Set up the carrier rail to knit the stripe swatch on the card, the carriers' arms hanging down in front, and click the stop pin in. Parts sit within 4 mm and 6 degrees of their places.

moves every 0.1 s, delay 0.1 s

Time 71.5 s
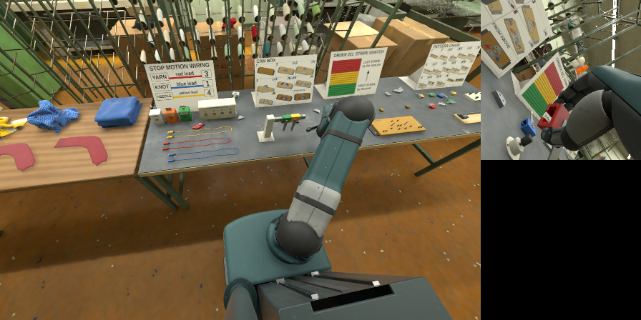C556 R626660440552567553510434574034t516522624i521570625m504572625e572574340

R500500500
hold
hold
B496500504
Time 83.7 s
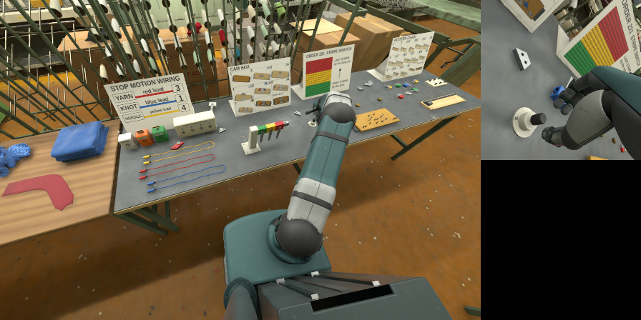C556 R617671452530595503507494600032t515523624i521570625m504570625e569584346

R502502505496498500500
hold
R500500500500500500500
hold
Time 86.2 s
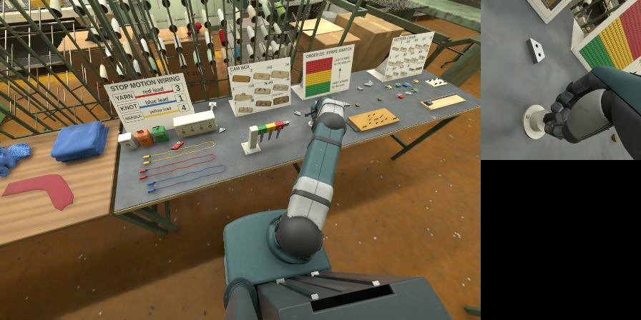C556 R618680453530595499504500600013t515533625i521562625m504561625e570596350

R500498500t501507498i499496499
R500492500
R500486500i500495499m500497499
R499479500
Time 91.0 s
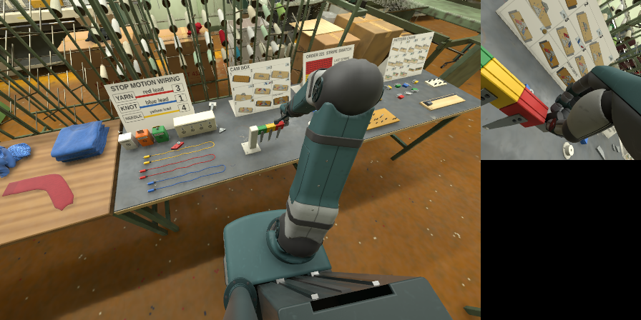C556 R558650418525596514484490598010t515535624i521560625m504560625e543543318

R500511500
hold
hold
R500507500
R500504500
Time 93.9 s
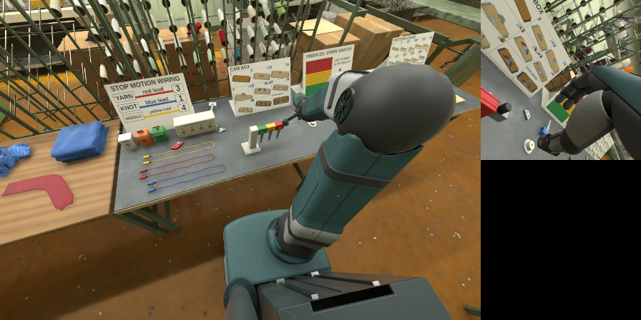C556 R566624405532587537490464593054t515512624i522581625m504581625e541533293

R507488491505502499500
hold
hold
hold
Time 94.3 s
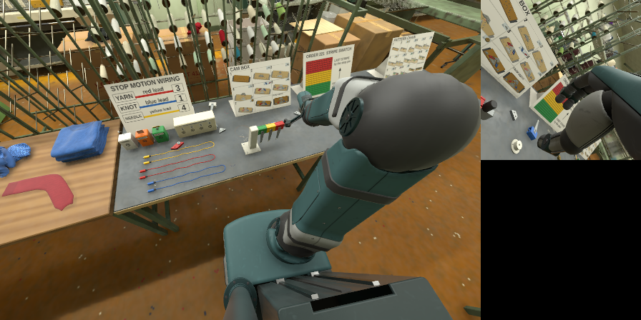C556 R568619402534584542492459591054t515512624i522581625m504581625e540532287

hold
hold
hold
R501500500
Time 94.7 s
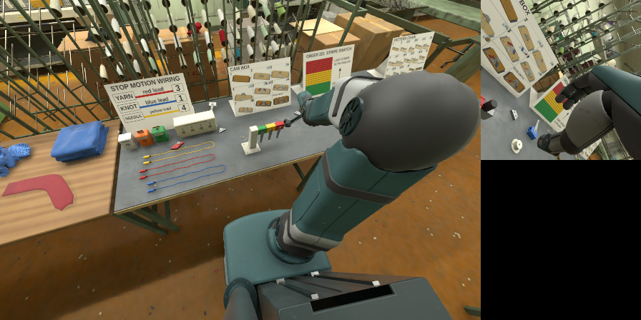C556 R569620402534584541492459591054t515512624i522581625m504581625e540532287

hold
hold
hold
hold
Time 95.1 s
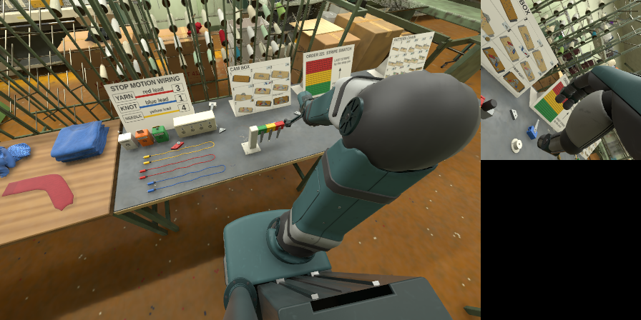C556 R569620402534584541492459591054t515512624i522581625m504581625e540532287

done
